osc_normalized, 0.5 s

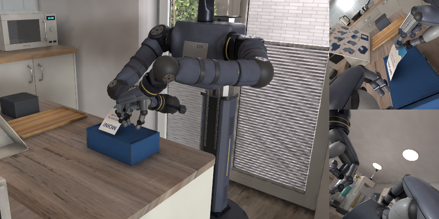R 561 29 1013, 93 -16 -32, 31 -10 94, 0, tips 15 43 123, 17 52 125, 6 45 62, -10 43 56, -22 42 51. L 636 141 1003, 1 -8 -100, -17 98 -8, 25, tips 15 -27 124, 24 -67 126, 7 -67 125, -10 -40 66, -22 -39 60. Base. Camera 1328 833 1379, -73 -60 -32, -64 77 2

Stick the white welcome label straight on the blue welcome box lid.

[-0.070, -0.004, -0.138, -0.011, 0.089, -0.003, 1.00, 0.000, 0.000, 0.000, 0.000, 0.000, 0.000, 0.000, 0.000, 0.000, 0.000, 0.000, 0.000, 0.000, 0.000, 0.000, 0.000, 0.000, 0.000, 0.000, 0.000, 0.000, 0.47, 0.000, 0.000, 0.000, 0.000, 0.000, 0.000, 0.000, 0.000, 0.000, 0.000, 0.000, 0.000, 0.000, 0.000, 0.000, 0.000, 0.000, 0.000]
